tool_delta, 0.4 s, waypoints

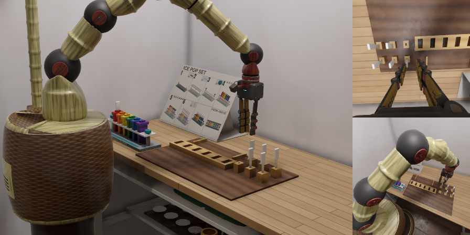R 269 608 1968, 0 100 1, -62 -1 79, 30. Base. Camera 767, 0 28 96, 100 0 0

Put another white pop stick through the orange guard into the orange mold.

R494480510501500500500 B500500500
